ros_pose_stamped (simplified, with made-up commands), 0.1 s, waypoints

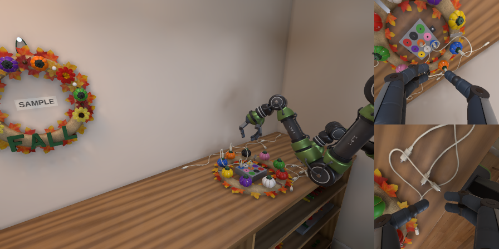R 355 31 61, 3 2 -100, -83 -56 -4, 26, tips 0 -22 130, 12 21 131, -12 21 131. L 567 287 233, 32 -1 -95, 67 71 22, 30, tips 0 24 145, 12 -23 146, -12 -23 147. Base. Camera -94 1071 630, 81 -49 -31, -53 -85 -3
right_pose: {position: {x: 0.3548, y: 0.0313, z: 0.0609}, orientation: {x: -0.883, y: 0.469, z: -0.008, w: 0.016}}
right_gripper: {position: 0.0258}
right_thumb: {thumb_x: 0.0000, thumb_y: -0.0219, thumb_z: 0.1296}
right_index: {index_x: 0.0115, index_y: 0.0210, index_z: 0.1307}
right_middle: {middle_x: -0.0115, middle_y: 0.0211, middle_z: 0.1306}
left_pose: {position: {x: 0.5673, y: 0.2874, z: 0.2328}, orientation: {x: 0.376, y: 0.912, z: 0.060, w: 0.153}}
left_gripper: {position: 0.0302}
left_thumb: {thumb_x: 0.0000, thumb_y: 0.0240, thumb_z: 0.1453}
left_index: {index_x: 0.0115, index_y: -0.0235, index_z: 0.1463}
left_middle: {middle_x: -0.0115, middle_y: -0.0231, middle_z: 0.1471}
base: {forward: 0.0000, left: 0.0000, turn_left: 0.000}

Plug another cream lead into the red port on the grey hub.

right_pose: {position: {x: 0.3566, y: 0.0305, z: 0.0485}, orientation: {x: -0.883, y: 0.469, z: -0.008, w: 0.016}}
right_gripper: {position: 0.0311}
right_thumb: {thumb_x: 0.0000, thumb_y: -0.0258, thumb_z: 0.1296}
right_index: {index_x: 0.0115, index_y: 0.0250, index_z: 0.1307}
right_middle: {middle_x: -0.0115, middle_y: 0.0251, middle_z: 0.1306}
left_pose: {position: {x: 0.5674, y: 0.2880, z: 0.2330}, orientation: {x: 0.375, y: 0.912, z: 0.059, w: 0.154}}
left_gripper: {position: 0.0306}
left_thumb: {thumb_x: 0.0000, thumb_y: 0.0248, thumb_z: 0.1454}
left_index: {index_x: 0.0115, index_y: -0.0239, index_z: 0.1463}
left_middle: {middle_x: -0.0115, middle_y: -0.0230, middle_z: 0.1472}
base: {forward: -0.0001, left: 0.0003, turn_left: 0.000}
